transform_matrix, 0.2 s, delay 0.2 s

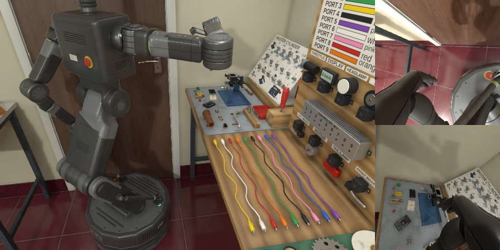R 399 -359 1086, 0 0 -100, 100 10 0, 96, tips 15 -12 123, 21 106 124, 4 106 125, -13 107 122, -28 104 102. L -70 258 531, -11 -55 -83, 5 -84 54, 96, tips 15 12 123, 21 -106 124, 4 -106 125, -13 -107 122, -28 -104 102. Base. Camera -655 -917 1484, 69 48 -54, 57 -82 0
right matrix: -0.097 0.995 0.005 0.399 0.995 0.097 0.003 -0.359 0.003 0.005 -1.000 1.086; gripper: 0.096; thumb: 0.015 -0.012 0.123; index: 0.021 0.106 0.124; middle: 0.004 0.106 0.125; ring: -0.013 0.107 0.122; little: -0.028 0.104 0.102
left matrix: 0.993 0.052 -0.109 -0.070 -0.016 -0.837 -0.547 0.258 -0.119 0.545 -0.830 0.531; gripper: 0.096; thumb: 0.015 0.012 0.123; index: 0.021 -0.106 0.124; middle: 0.004 -0.106 0.125; ring: -0.013 -0.107 0.122; little: -0.028 -0.104 0.102
base: 0.000 0.000 0.000

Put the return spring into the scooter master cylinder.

right matrix: -0.097 0.995 0.007 0.399 0.995 0.097 0.004 -0.358 0.004 0.007 -1.000 1.086
left matrix: 0.993 0.052 -0.108 -0.070 -0.016 -0.837 -0.547 0.258 -0.119 0.544 -0.830 0.531
base: 0.063 0.030 -0.007
